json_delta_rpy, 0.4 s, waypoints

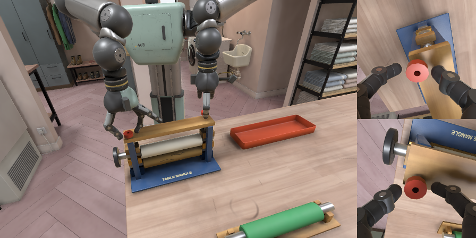R 617 17 218, -1 0 -100, -65 76 0, 36, tips 0 -28 145, 23 102 129, 0 26 147, -23 103 129. L 474 257 217, 0 -1 -100, 100 0 0, 37, tips 0 28 144, 23 -98 133, 0 -27 146, -23 -100 131. Base. Camera 1071 243 544, -85 -12 -52, -11 99 -5

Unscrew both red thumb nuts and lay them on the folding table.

{"right": {"position": {"x": 0.6, "y": -1.0, "z": -1.2}, "rotation": {"roll": -0.2, "pitch": 0.0, "yaw": -51.1}, "thumb": {"thumb_x": 0.0, "thumb_y": -0.1, "thumb_z": 0.1}, "index": {"index_x": 0.0, "index_y": 0.1, "index_z": 0.3}, "middle": {"middle_x": 0.0, "middle_y": -0.1, "middle_z": 0.1}, "ring": {"ring_x": 0.0, "ring_y": 0.3, "ring_z": -0.3}}, "left": {"position": {"x": -0.1, "y": -0.3, "z": -0.2}, "rotation": {"roll": 0.4, "pitch": -0.7, "yaw": -51.3}, "thumb": {"thumb_x": 0.0, "thumb_y": 0.2, "thumb_z": 0.1}, "index": {"index_x": 0.0, "index_y": -3.8, "index_z": -3.7}, "middle": {"middle_x": 0.0, "middle_y": 0.1, "middle_z": 0.1}, "ring": {"ring_x": 0.0, "ring_y": -2.9, "ring_z": -2.4}}, "base": {"forward": 0.0, "left": -0.1, "turn_left": 0.0}}
